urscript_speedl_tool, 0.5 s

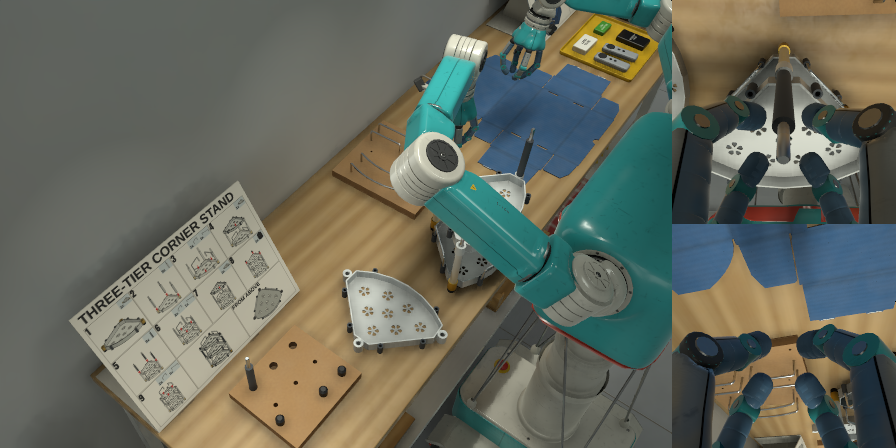R 447 1072 1369, -24 95 -20, -6 -22 -97, 26, tips 0 -20 123, 20 0 123, 0 19 123, -20 0 123. L 235 977 1023, 0 100 0, -12 0 99, 34, tips 0 24 123, 24 0 123, 0 -24 123, -24 0 123. Camera 1268, 0 77 63, 100 0 0

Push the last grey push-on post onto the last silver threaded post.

speedl(in_tool([0.000, 0.000, 0.000, 0.00, 0.00, 0.00]), a=5) # right
rq_move(203) # right
set_thumb([0.000, 0.000, 0.000]) # right
set_index([0.000, 0.000, 0.000]) # right
set_middle([0.000, 0.000, 0.000]) # right
set_ring([0.000, 0.000, 0.000]) # right
speedl(in_tool([0.117, -0.090, -0.084, 0.00, 0.00, 0.00]), a=5) # left
rq_move(185) # left
set_thumb([0.000, 0.000, 0.000]) # left
set_index([0.000, 0.000, 0.000]) # left
set_middle([0.000, 0.000, 0.000]) # left
set_ring([0.000, 0.000, 0.000]) # left
